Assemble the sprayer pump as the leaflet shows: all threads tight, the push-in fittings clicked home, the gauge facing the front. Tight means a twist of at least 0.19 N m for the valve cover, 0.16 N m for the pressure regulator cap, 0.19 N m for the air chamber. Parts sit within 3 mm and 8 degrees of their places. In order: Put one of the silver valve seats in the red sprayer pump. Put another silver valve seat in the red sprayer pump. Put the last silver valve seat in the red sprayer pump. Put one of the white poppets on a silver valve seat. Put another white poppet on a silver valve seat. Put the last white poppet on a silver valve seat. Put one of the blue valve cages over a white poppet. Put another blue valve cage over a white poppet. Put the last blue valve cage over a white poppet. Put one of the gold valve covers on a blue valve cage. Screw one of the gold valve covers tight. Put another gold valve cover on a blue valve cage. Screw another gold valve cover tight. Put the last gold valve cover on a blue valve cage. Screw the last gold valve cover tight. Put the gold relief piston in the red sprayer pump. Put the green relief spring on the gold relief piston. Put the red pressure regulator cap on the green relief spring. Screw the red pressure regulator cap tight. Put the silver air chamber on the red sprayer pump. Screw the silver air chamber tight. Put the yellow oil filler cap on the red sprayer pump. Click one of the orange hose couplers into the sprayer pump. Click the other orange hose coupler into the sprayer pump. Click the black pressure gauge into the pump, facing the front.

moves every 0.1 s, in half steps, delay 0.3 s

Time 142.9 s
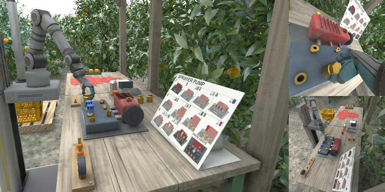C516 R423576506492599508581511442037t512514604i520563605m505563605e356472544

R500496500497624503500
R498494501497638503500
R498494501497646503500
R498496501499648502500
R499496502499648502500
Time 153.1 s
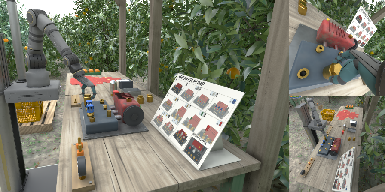C516 R424576507491599505594510468038t507512604i522560605m508565606e351473534

R504480505t503492500i499511500m499509500
R509454510t504491500i498514500m498510500
R527438530500496500500t505494500i498511500m498506499
R551438556500490500500i499505500
R574450579499484498500m499499500
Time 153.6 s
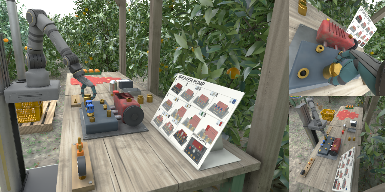C516 R424575508491599505594510468050t508507604i522568605m508572606e350472535

R590464593499478496500
R598478599498476494500
R603490600498476494500
R605502599498478494500t501500501
R606514597498478494500
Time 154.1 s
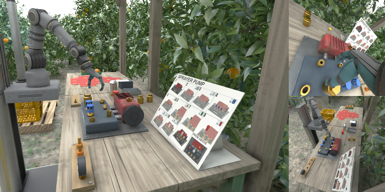C516 R438564522492600503597509479060t512503604i520576605m506575605e353472541

R606524595500480492500
R604530591500482492500t500501500
R604536589500484492500
R605542587498486494500
R605548585498490494500
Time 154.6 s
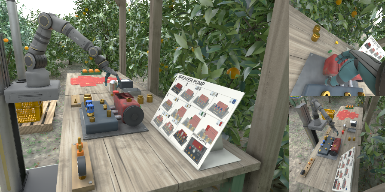C516 R459567541495600501600505493060t513503605i520576605m506575605e368478543

R604552583498492494500
R604554581500494494500
R603556579
R595554571
R584550562
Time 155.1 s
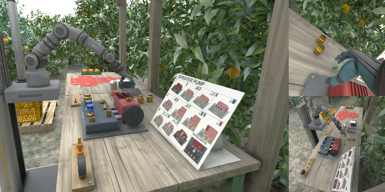C516 R478575556498600500600502500059t513504605i520576605m506575605e385494550

R560536543499500498500
hold
hold
R504502501
hold
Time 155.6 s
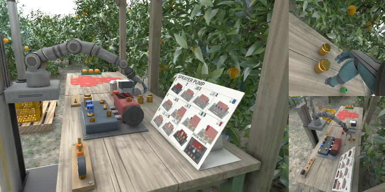C516 R495584569499600500600501501059t513504605i520576605m506575605e395514557

hold
R502518508
R502536516
R503552520
R503552518
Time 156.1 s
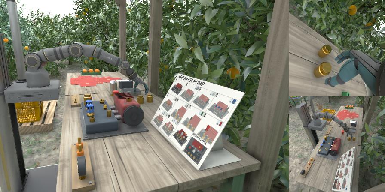C516 R496585570500600500600500501059t513504605i520576605m506575605e395516557

R501538510
hold
hold
hold
hold
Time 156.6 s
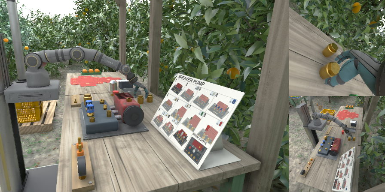C516 R496594573500600500600500501059t513504605i520576605m506575605e397522559

hold
R500500500
Rt500502500i500497500m500497500
Rt500504500i500495500m500495500
Rt500504500
Rt500504500i500495500m500495500
Rt500504500i500495500m500495500
Rt500504500i500495500m500495500
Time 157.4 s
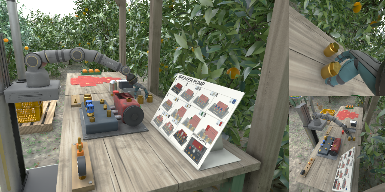C516 R496594573500600500600500501054t513506605i520572605m506572606e397522559

Rt500504500i500495500m500495500
Rt500504500i500495500m500494500
Rt500504500i500495500m500494500
Rt500499500i500495500m500499500
Rt500505500i499498500m500497499
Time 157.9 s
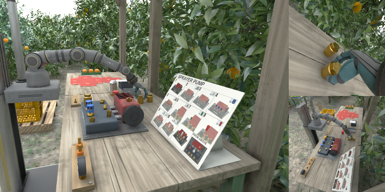C516 R496594573500600500600500501041t513511605i520565605m506564606e397522559

Rt501516498i499494499m499493498
Rt502527494i499490498m499488496
Rt502528492i499488497m499487495
R498494499t502529492i498485496m500485495
R490470494499502498500
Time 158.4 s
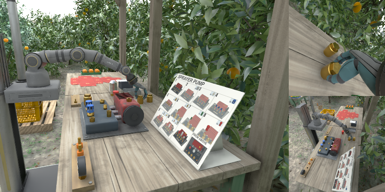C516 R496594573500600500600500501036t513513605i520562606m505562605e397522559

R480440487499506498500
R455416473499512498500
R430404457500520500500
R409402442500524500500
R398406431501526502500e417366492
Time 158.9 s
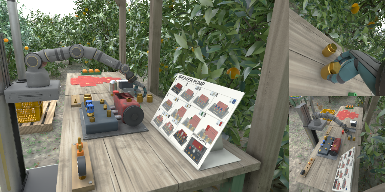C516 R493588572501600500600499499036t513513605i520562605m505562605e394513559

R394412424501526502500e411380487
R392420418501526502500e406396483
R393426414501522502500
R394432409500520500500
R396438402
